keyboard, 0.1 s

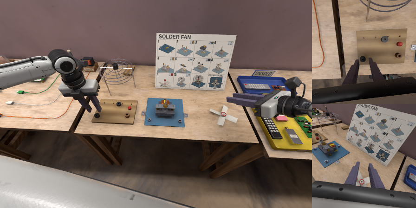R 340 423 375, -43 57 70, 85 0 53, 32. L -292 487 360, 0 100 3, 100 0 5, 35. Base. Head 13 51. Camera 561, 0 78 63, 100 0 0

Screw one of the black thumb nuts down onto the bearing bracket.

L> s1
